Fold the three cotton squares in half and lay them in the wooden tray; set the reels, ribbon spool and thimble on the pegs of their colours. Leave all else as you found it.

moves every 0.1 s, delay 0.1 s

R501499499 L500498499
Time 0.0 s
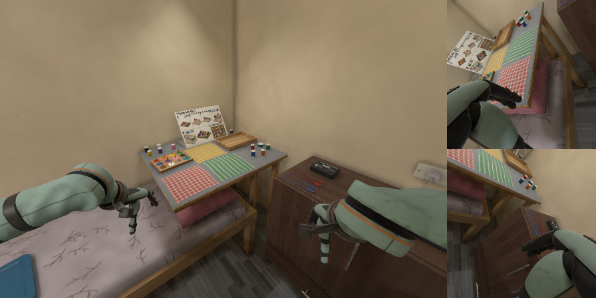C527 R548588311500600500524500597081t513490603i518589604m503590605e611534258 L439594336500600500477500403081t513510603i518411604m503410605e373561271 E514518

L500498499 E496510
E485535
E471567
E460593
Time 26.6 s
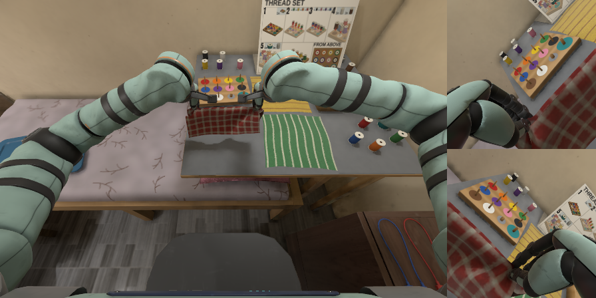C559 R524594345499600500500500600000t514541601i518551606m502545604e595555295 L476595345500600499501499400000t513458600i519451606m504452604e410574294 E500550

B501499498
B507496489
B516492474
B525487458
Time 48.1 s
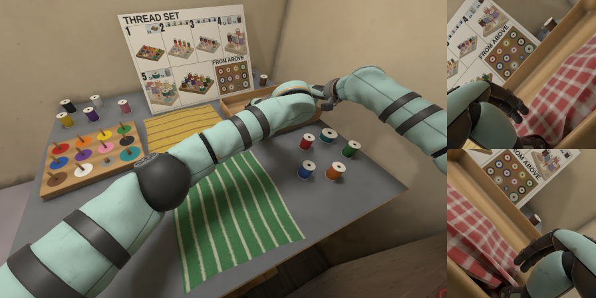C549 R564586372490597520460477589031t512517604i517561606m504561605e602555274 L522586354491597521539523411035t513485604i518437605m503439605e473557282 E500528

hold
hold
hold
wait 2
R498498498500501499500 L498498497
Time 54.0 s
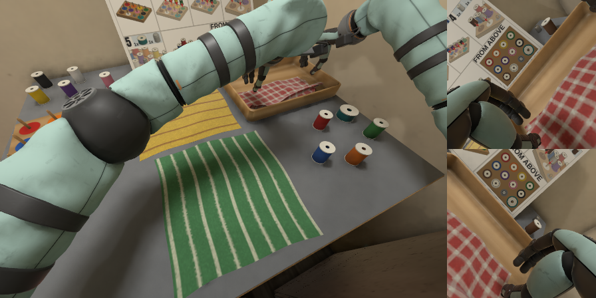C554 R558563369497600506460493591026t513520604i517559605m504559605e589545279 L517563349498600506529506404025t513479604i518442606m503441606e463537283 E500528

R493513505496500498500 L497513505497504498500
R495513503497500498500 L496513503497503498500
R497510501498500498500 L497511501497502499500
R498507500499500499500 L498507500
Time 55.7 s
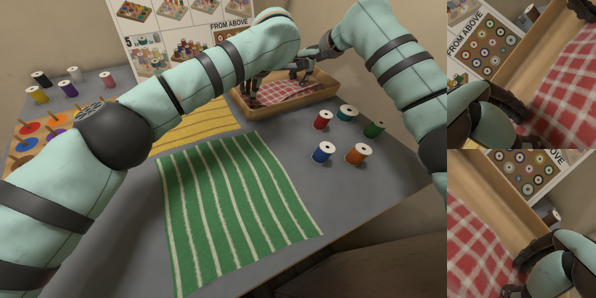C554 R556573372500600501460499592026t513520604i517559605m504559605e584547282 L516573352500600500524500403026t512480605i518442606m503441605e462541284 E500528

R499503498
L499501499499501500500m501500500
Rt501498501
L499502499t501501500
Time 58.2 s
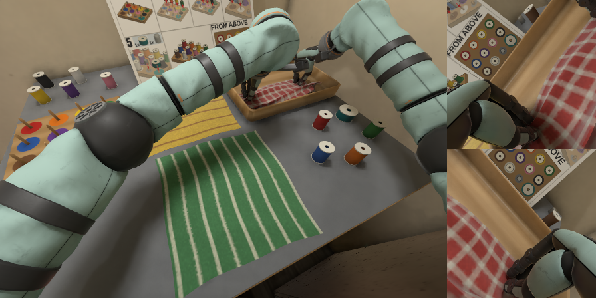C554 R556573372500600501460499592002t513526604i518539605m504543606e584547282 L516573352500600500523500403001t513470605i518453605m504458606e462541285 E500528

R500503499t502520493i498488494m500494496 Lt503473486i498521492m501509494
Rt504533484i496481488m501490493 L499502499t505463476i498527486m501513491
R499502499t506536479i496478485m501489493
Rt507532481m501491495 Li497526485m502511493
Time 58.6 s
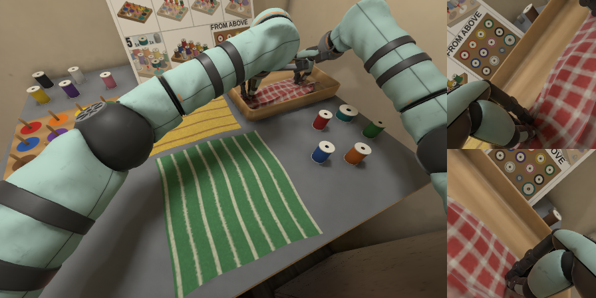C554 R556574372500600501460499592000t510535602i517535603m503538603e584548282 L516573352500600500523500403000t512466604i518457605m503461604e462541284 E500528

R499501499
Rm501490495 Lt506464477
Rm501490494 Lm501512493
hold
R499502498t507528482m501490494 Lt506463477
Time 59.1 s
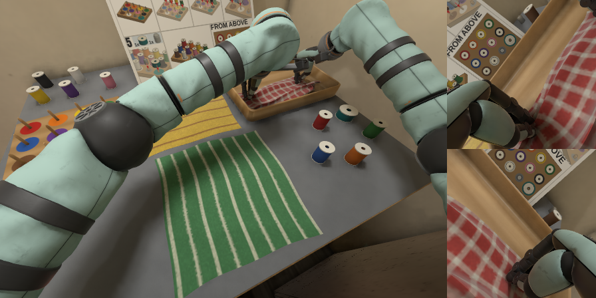C554 R556574372500600501460499592000t511538601i517534602m504538603e584548282 L516573352500600500523500403000t513466604i518457605m503461604e462541284 E500528

Li497526485
hold
R499501499t506526484i497482488m501491495
R499498499499500500500t504513494i499496497m500503500 L499499499t506463476i497526484m502512492
R499494498t502489502i501517503m499518503 L499496499
R500490498t502474503i501532503m500527503 L498493499
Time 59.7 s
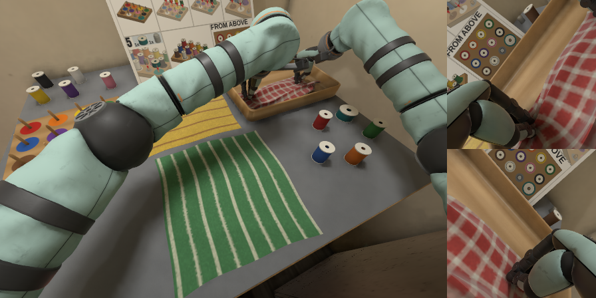C554 R556573372500600500460500592000t511538601i519536603m503540604e584547282 L516573352500600500523500403000t512466604i518458605m503462604e462541284 E500528

R500487497t501473503i499529502m499521501 L498490498
R499487496m501515499 L498490497m502512493
R499489497t500492500 L498492497
R499493498m501504500 L499494498
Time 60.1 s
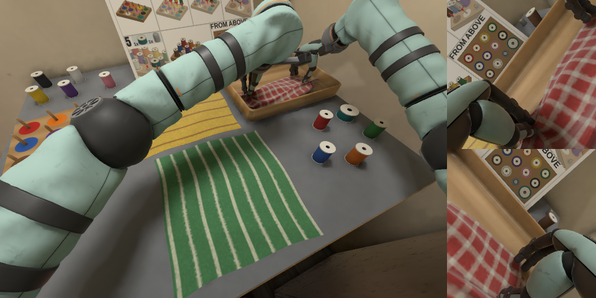C554 R556569371500600500460500592038t512514604i518565606m503564605e584545282 L516570352500600500523500403000t512465604i518459605m503462604e462539284 E500528

R499495498499500500500 L499496499
hold
hold
hold
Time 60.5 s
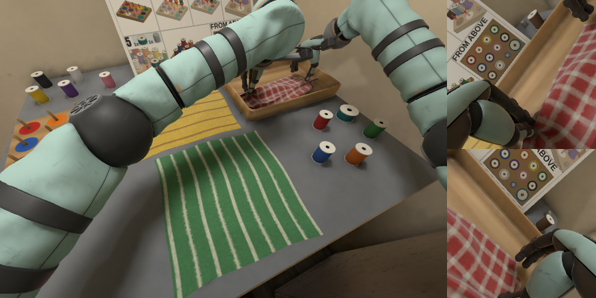C554 R556567371500600499460501592044t512511604i518567606m504568605e583544282 L516568352500600500523500403000t512465604i518459605m503462604e463538284 E500528

hold
hold
R499500498
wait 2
Rt500502500i500498500m500499500
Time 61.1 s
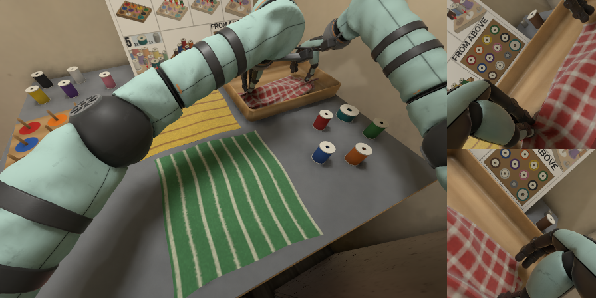C554 R556568371500600499460501592044t512511604i518567606m504568605e583544282 L516568352500600500523500403000t512465604i518459605m503462604e463538284 E500528

R498501498t501503500
R496505499500499500500t501512499i499493499m500497500
R494507499500498500500t500502500i500499500
R494506499500497499500
R494506500i500502500
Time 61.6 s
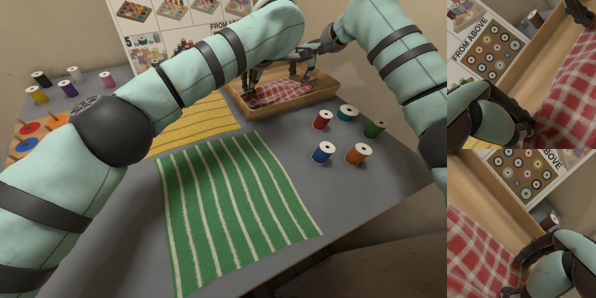C554 R555571371500600499458501591035t513517604i518563605m504565605e582545282 L516568352500600500523500403000t512465604i518459605m503462604e463539284 E500528

R494506500500498500500
R496505499
R498504498
R499504497
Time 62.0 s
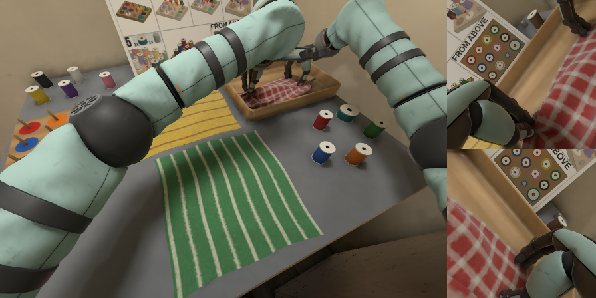C554 R553573372501600499456501590038t513514604i518564605m504565605e580546283 L516568352500600500523500403000t512465604i518459605m503462604e463539284 E500528

R499504498
Rt501499500
R499503498499500499500
Rm499501501
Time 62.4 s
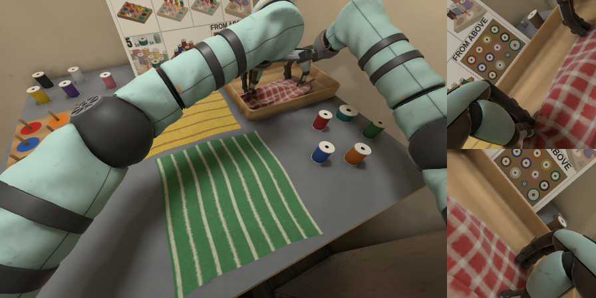C554 R553573372500600499456501590038t512514604i517564605m504564605e581547283 L516569352500600500523500403000t512465604i518459605m503462604e463539284 E500528

Ri501501501
Rt501499501
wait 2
Rm500502500
R499503499
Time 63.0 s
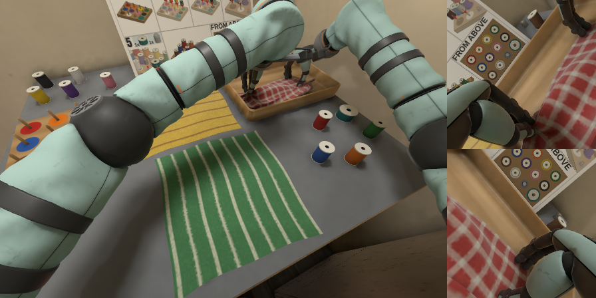C554 R553573372501600499456501590038t513514605i518565606m503565605e581547283 L516568352500600500523500403000t512465604i518459605m503462604e463539284 E500528

Rt500500499
Rm501501500
Ri500502500
Rm501500500
hold
Ri501503500
Ri501501500
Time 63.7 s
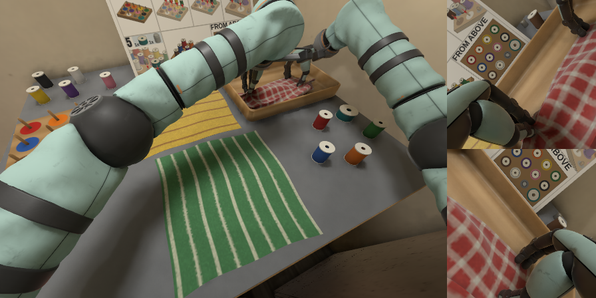C554 R553573373501600499456501590039t513514604i518564605m504566605e580546283 L516568352500600500523500403000t512465604i518459605m503462604e463539284 E500528

Rt500504500i500496500m500495500
hold
Rt500504500i500496500
Rt500504500i500496500m499496500
Ri500496500m499496500
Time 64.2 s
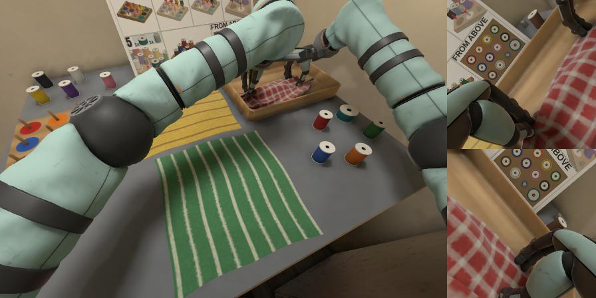C554 R553573372501600499456501590031t513517604i518562605m504561605e580546283 L516568352500600500523500403000t512465604i518459605m503462604e463539284 E500528

Rt500503500i500496500m500496500
Rt500504500i500496500m500495500
R500502498i500496500
Rt500504500i500496500m500496500
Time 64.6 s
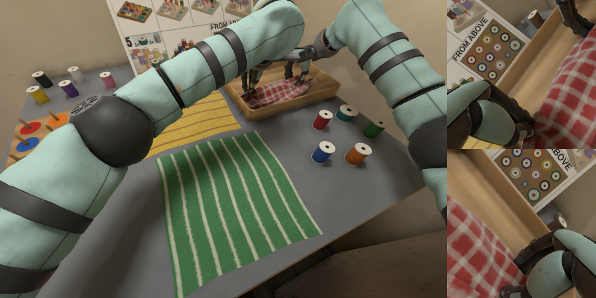C554 R553573372501600499456501590024t513520604i518558605m503555605e580546283 L516568352500600500523500403000t512465604i518459605m503462604e463539284 E500528

Rt500504500i500496500m500495500
R500503498t500504500i500496500
Rt500504500i500496500m500495500
R500502498t500505500i500496500m500495500
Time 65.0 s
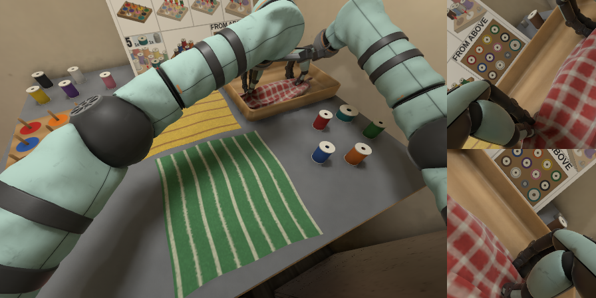C554 R553573372501600499456501590017t513523604i518553605m503550605e580546283 L516568352500600500523500403000t512465604i518459605m503462604e463539284 E500528

Ri500496500m500495500
R500503499t500505500i500496500m500495500
Rt500501500i500496500m500495500
Ri500495500m500495500
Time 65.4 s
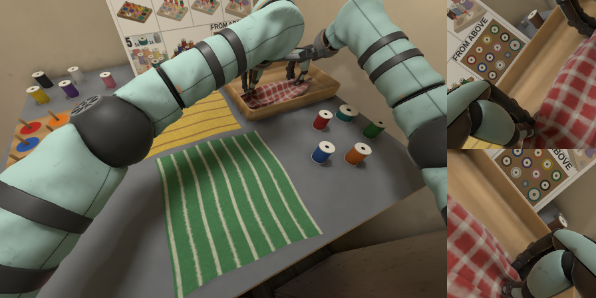C554 R553573372501600498456502590010t513524605i518549605m503545606e580546284 L516568352500600500523500403000t512465604i518459605m503462604e463539284 E500528

Ri500495500m500494500
Ri500495500m500494500
R500503498i500494499
Ri500494499m500499499
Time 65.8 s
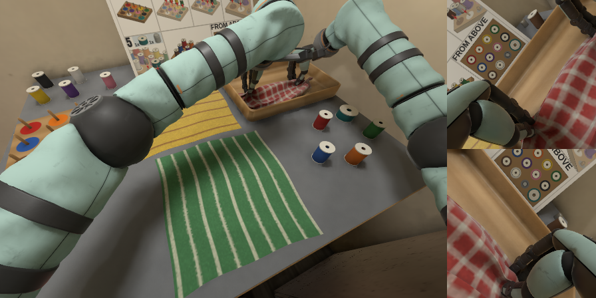C554 R553573372501600499455502590007t513522605i518545606m503540606e580546283 L516568352500600500523500403000t512465604i518459605m503462604e463539284 E500528

Ri500494498
Ri500494498
Rt501519494i498489495m501493497
R500502498t503533486i497481490m502488494
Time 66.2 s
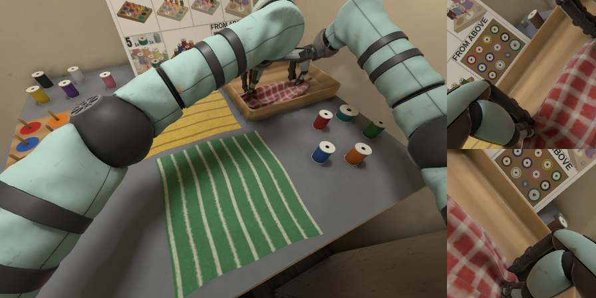C554 R553573372501600498456502590005t513523605i518543605m503540605e580546283 L516568352500600500523500403000t512465604i518459605m503462604e463539284 E500528

Rt505541478i497475484m502486491
R500502498t506536480i498476485
Rm502487492
R500503499t506536480
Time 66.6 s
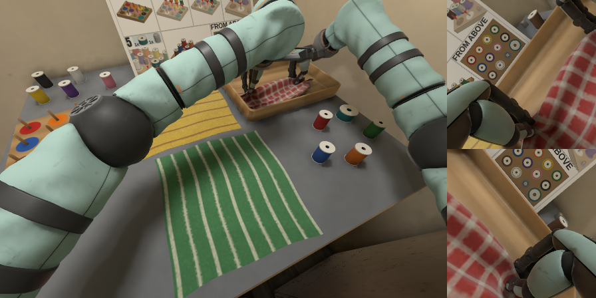C554 R553573372501600499456502590000t512528604i518541605m503539605e580546283 L516568352500600500523500403000t512465604i518459605m503462604e463539284 E500528

R500503499i497475485
hold
hold
R500502498t506537479
R501499497501500501500 L499497498502499500500
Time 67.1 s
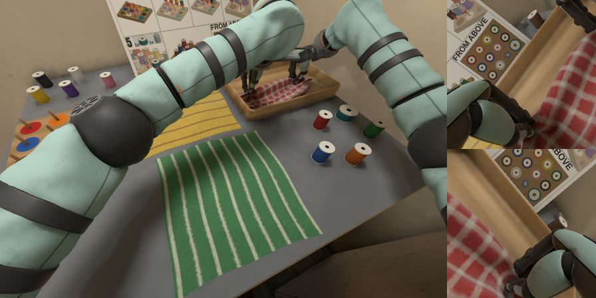C554 R553573372501600499456502590000t512528604i518540605m503539605e580546283 L516568352500600500523500403000t512465604i518459605m503462604e463539284 E500528

R502494496503500502500m502486491 L499493498503499500500
R502487495505501502500 L499490498504500501500
R502481493506501503500 L500487496506500501500
R502479493506501503500t506538479 L499485496506500501500
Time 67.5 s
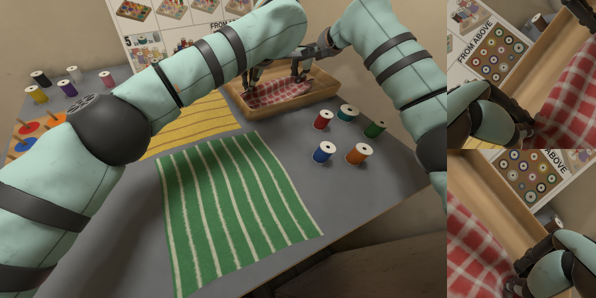C554 R553570371498600504456496590000t512528604i518540605m503539606e586547280 L516565352499600505524505403000t512465604i518459605m503462604e461538284 E500528

R502480494506500503500 L499485497506500502500
R502480496507500504500 L499485497507500502500
R502481496507500504500i496475484 L500484497508500502500
R501481496507500504500 L500483497508500502500
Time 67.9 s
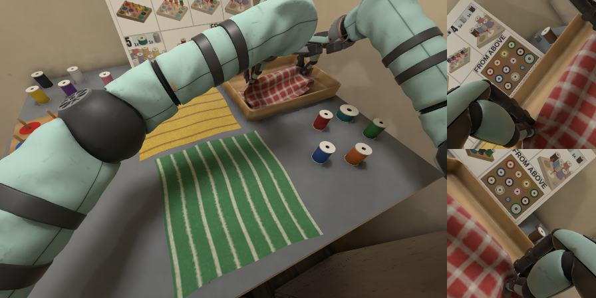C554 R555562370494599513457486589000t512528604i518540605m503539606e590547279 L516560352497599514524514404000t512465604i518459605m503462604e460537284 E500528

R501480496507500504500 L501482497508500502500
R501480496508500504500 L501481497508500502500
R502481496508500504500 L500480497508499502500
R502484497506500503500 L500482497507500502500
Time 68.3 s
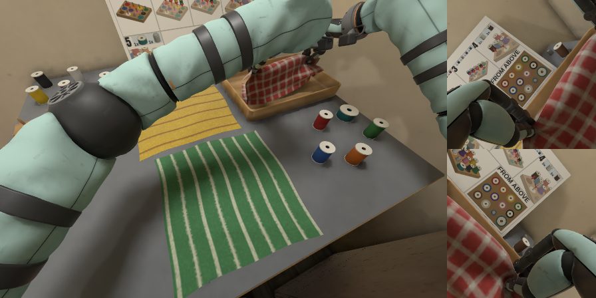C554 R556553369488596526459472587000t512529604i518540605m503540606e596548275 L517551352493596528523528407000t512465604i518459605m503462604e460534284 E500528

R501486498505500502500 L500484497506500501500
R500489498504500502500 L499488498505500501500
R500492498503500502500 L499491498504500501500e501495499
R499495499 L500495498
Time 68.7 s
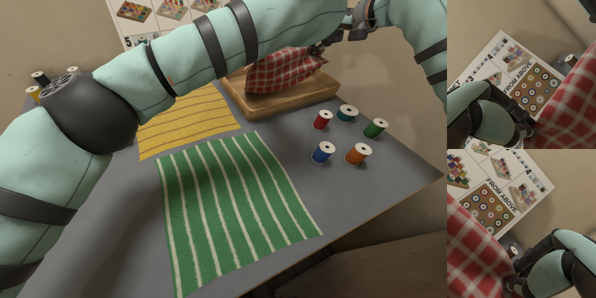C554 R556548369485594532460465584000t512529604i518540605m503540606e597548274 L517546352492593535522536409000t512465604i518459605m503462604e460532284 E500528

L499497498
hold
hold
hold
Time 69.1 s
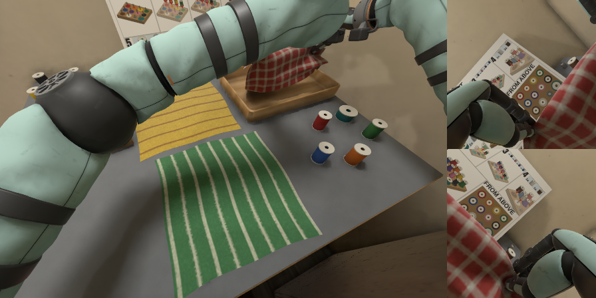C554 R556548369484593533460463584000t512529604i518540605m503540606e597548274 L517545352491593536522538410000t512465604i518459605m503462604e460531284 E500528

hold
hold
R499497499
hold
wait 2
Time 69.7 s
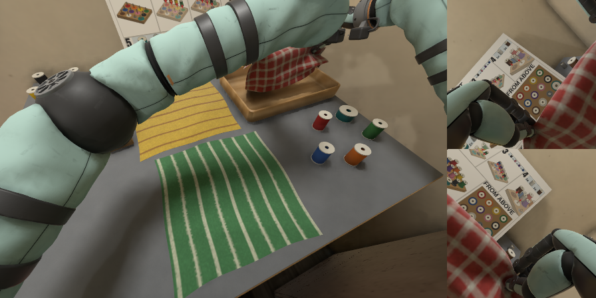C554 R556548369484593533460463584000t512529604i518540605m503540606e597548274 L517545352491593536522538410000t512465604i518459605m503462604e460531284 E500528

R500493499502500501500 L499493499502500500500
R500487499504500502500 L499487499504500501500
R500481499506500502500 L499482499506500501500
R500477500507500503500 L500479500507500501500
